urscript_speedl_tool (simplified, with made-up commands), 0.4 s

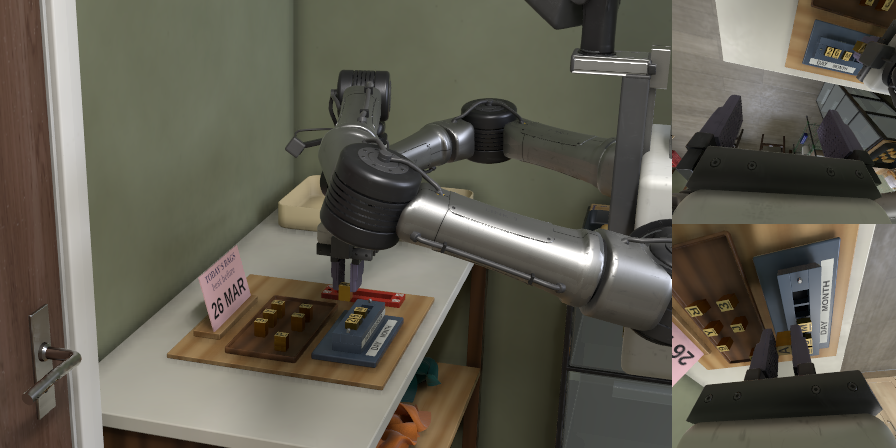R 27 704 1759, 0 100 0, 96 0 -29, 19. L 44 518 1574, 0 100 0, 27 0 96, 94. Camera 815, 0 32 95, 100 -1 0

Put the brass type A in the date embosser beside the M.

right: speedl(in_tool([0.037, 0.060, 0.032, 0.00, 0.00, 0.00]), a=5)
right: rq_move(230)
left: speedl(in_tool([0.000, 0.000, 0.000, 0.00, 0.00, 0.00]), a=5)
left: rq_move(0)
